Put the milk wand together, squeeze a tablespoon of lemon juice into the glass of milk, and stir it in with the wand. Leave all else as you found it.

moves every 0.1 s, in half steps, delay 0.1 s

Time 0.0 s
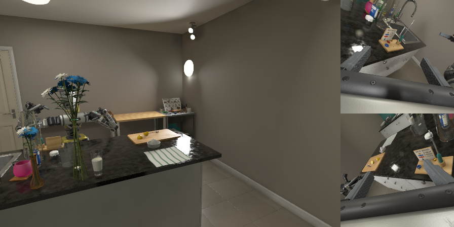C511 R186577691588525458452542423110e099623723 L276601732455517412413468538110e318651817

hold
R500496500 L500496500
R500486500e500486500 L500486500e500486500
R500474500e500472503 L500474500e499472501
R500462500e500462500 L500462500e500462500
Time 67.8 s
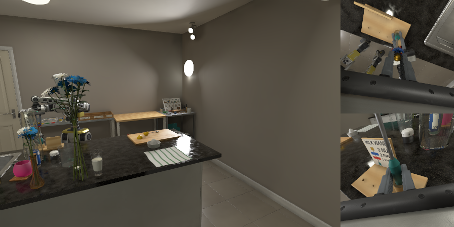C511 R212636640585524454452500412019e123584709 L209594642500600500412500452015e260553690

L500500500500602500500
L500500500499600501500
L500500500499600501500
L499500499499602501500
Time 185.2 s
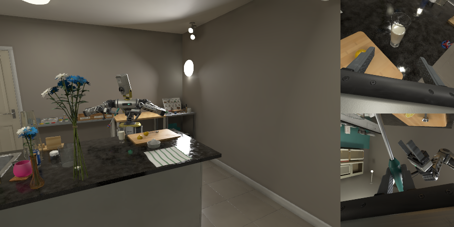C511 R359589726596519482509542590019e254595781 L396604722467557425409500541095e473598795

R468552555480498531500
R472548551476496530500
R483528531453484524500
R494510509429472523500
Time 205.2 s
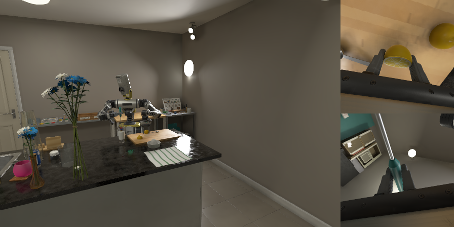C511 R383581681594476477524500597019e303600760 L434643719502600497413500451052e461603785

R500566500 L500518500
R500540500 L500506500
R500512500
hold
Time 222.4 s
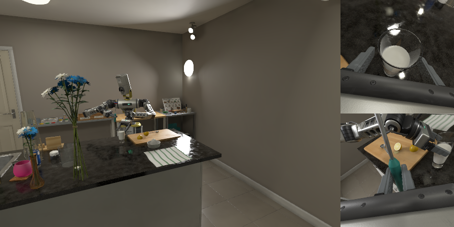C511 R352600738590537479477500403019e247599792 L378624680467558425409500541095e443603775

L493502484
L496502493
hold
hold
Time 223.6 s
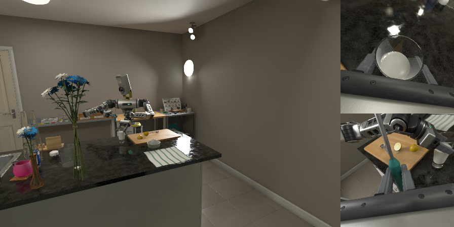C511 R352600738591537479477500403019e247599792 L377624678467557425409500541074e440602774

L500498500
L501490501
L501478504
L501456504
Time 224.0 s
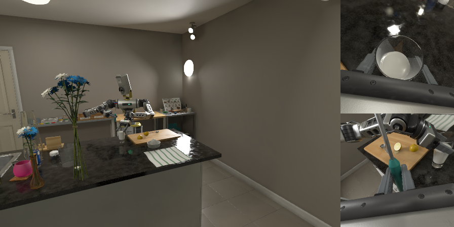C511 R352601738591537479477500403019e247599792 L377624678467558426409500540074e441602774

L504442507
L511430517
L520428528
L536432546
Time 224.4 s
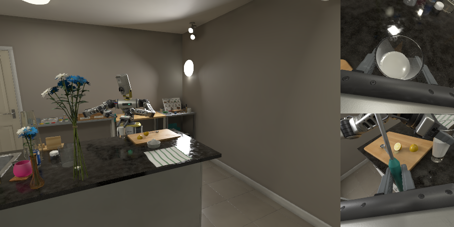C511 R352600738591537479477500403019e247599792 L378611681467558425409500541074e443598773

L551442562
L560448570
L561450572499502501500
L561452572
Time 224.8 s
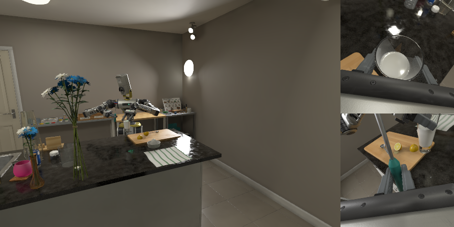C511 R352600738591537479477500403019e247599792 L389599695467558425409500541074e456594779

L563454573
L563456573
L564460575500502500500
L564464575e564472569
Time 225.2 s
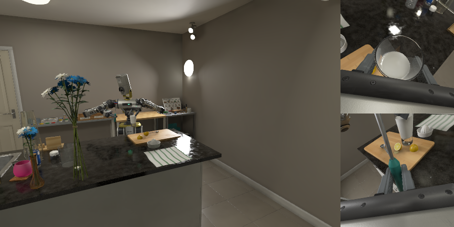C511 R352600738591537479477500403019e247600792 L403590711466558426409500541074e470591790

L563466573e557476573
L550472558e544482563
L534482539
L517490520
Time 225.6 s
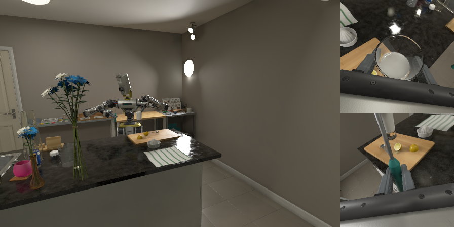C511 R352600738590537479477500403019e247599792 L415584725466558426409500542074e482586804

L506494506
hold
hold
hold
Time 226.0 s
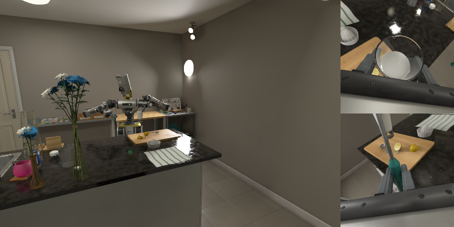C511 R352600738590537479477500403019e247600792 L416583727466558426409500542074e484586808

B500500497
B500500491
B500500484
B500500478
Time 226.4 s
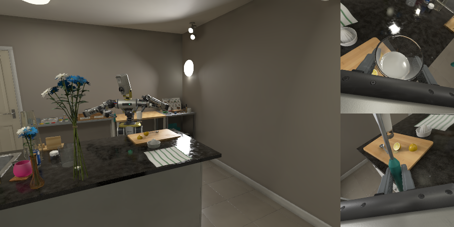C511 R349600738590537477475500403019e246600795 L413583725464558427410500544074e483586804

B500500472
L499496501 B500500466
R499500501 B500500460
B500500455
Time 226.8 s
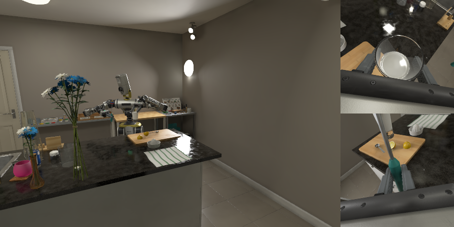C511 R338600740587537468465500406019e241599807 L400583720456558431415500553074e478586792

L499498501 B500500450
R499498501 B500500444
B500500439
L499496501 B500500436
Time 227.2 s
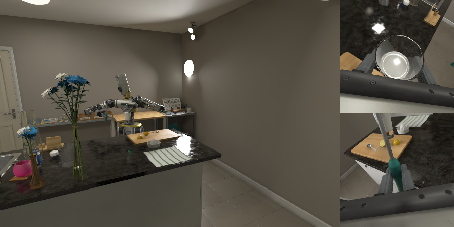C511 R322600744581537455452500412019e237599822 L381583716447558438424500565074e470586778

B500500432
L501496501499502501500 B500500428
B500500425
R499500501 L500498503500500500500 B500500423
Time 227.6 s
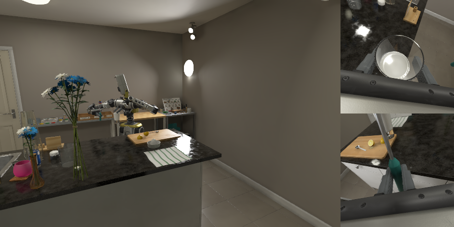C511 R299600757568537437432500427019e234599856 L348583715433557453443500582074e448586752

B500500420
B500500419
B500500418
L501496501 B500500417
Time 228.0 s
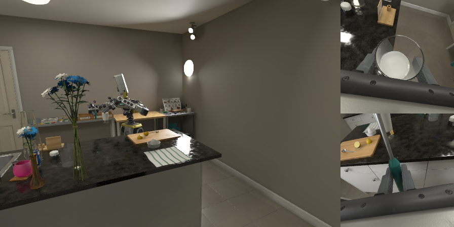C511 R278600775551537422416500446019e240599887 L316583722423558471465500594074e421586733

B500500416
B500500417
B500500418
B500500419
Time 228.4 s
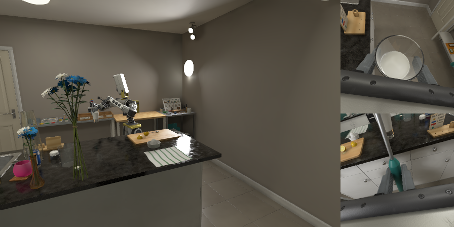C511 R264600795532537413406500466019e250599909 L289583736419558489487500599074e398586724

B500500420
B500500423
B500500426
B500500429
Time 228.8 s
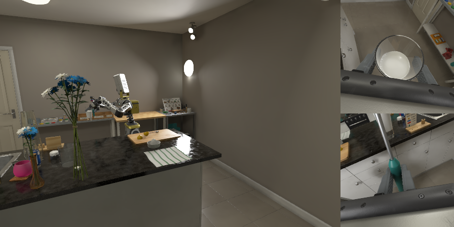C511 R253600824507537407400500492019e274599940 L262583759419558511514500599074e359586718

B500500432
B500500436
L501496499 B500500440
B500500445
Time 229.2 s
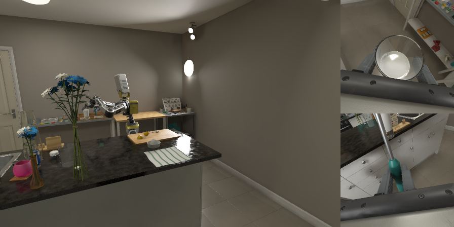C511 R251600843491537408401500510019e289599952 L247583778422558525531500595074e339586720

R501500499 B500500450
B500500456
R501498499 L504498499 B500500461
B500500467
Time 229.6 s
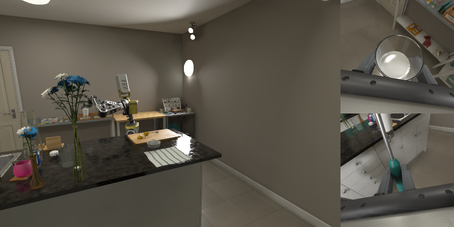C511 R251600861476537410404500526019e310599963 L238583797427557538546500589074e316586726

B500500473
L501496499 B500500479
B500500486
R500500497 B500500492
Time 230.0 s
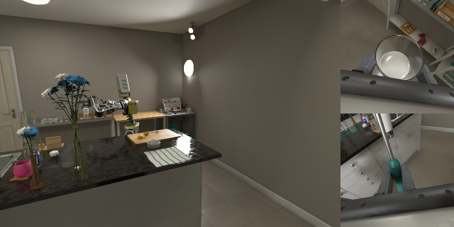C511 R253600868470537412405500532019e316599966 L235583805430558542552500586074e310586729

B501500498
L501498499 B503500506
B508500514
B513500523
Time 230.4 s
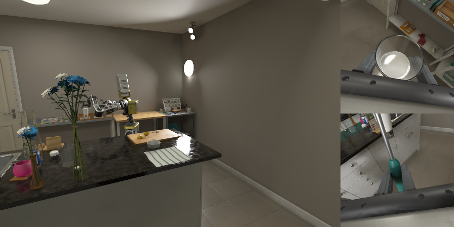C511 R252600867470537412405500532019e316600966 L234583804430557542551500586074e308586729

L500498497 B518500530
B522501538
B526501545
R500500497 B530501552
